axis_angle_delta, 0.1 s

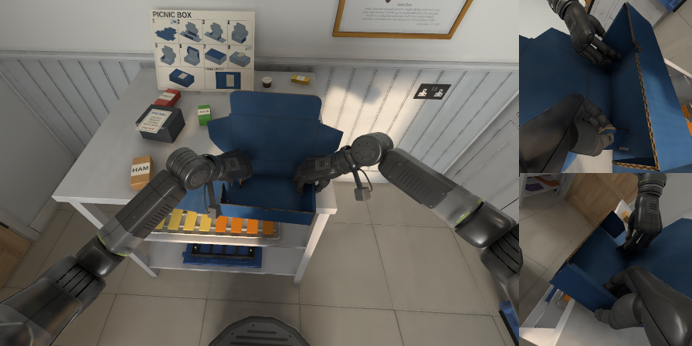R 479 -121 895, 14 -1 -99, 9 100 0, 21, tips 15 34 126, 22 70 128, 3 69 129, -14 67 124, -30 62 111. L 504 85 909, 44 10 -89, -39 92 -9, 0, tips 14 -39 124, 21 -52 124, 4 -53 126, -13 -54 122, -29 -45 108. Base. Head 3 51. Camera 65 4 1474, 63 3 -78, 5 -100 0

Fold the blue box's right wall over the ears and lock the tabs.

right position: 0.1 -0.3 -0.1; rotation: -0.09 0.10 -0.99 0.8; gripper: 0.5; thumb: -0.5 2.3 -0.8; index: -0.1 -1.1 -0.2; middle: 0.1 -1.4 -0.4; ring: 0.1 -1.0 -0.2; little: 0.2 -0.3 -0.1
left position: -0.1 0.2 -1.2; rotation: -0.10 0.99 0.11 2.4; thumb: 0.4 -2.0 -0.8; index: 0.0 0.9 -0.4; middle: 0.1 0.8 -0.4; ring: 0.0 0.3 -0.1; little: 0.3 -0.4 0.2
base: 0.0 0.0 0.0
